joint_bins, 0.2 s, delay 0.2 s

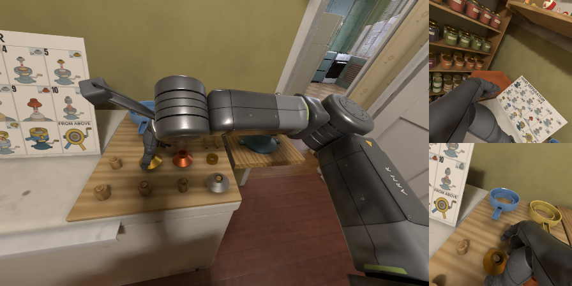R joints 122 27 -83 115 -114 83 -72, 527 17 62, 9 40 -91, 98 -18 2, 49, tips 15 3 124, 15 90 125, 6 43 74, -10 40 66, -22 39 59. L joints 68 129 30 109 114 -94 112, 258 345 423, 82 -35 -46, -40 -92 -1, 96, tips 15 12 123, 21 -106 124, 4 -106 125, -13 -107 122, -28 -104 102. Torso joints 106. Base. Head -20 24. Camera 230 -30 328, 70 -31 -64, -33 -94 10

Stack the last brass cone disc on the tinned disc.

128 129 128 129 128 128 128 129 128 128 128 128 128 128 128 128 128 128 128 128 128 128 128 128 128 128 128 128 128 128 255 128 128 128 128 128 128 128 128 128 128 128 128 128 128 128 128 128 128 128 128 128
